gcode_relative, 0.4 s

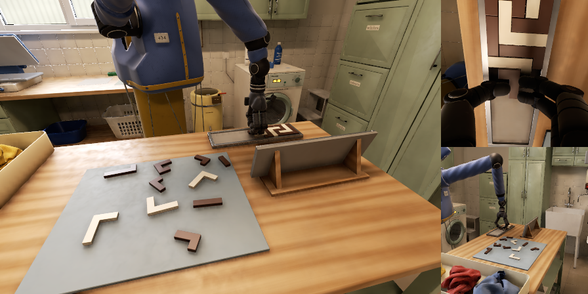R 651 106 31, 0 -1 -100, 91 -42 1, 12, tips 0 -19 158, 15 16 160, -15 16 160. Camera 1202 -486 430, -69 51 -52, 60 80 -1

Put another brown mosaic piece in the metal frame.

G91 G1 X-0.1 Y-0.2 Z-3.1 A0.0 B0.0 C0.0 S0.0
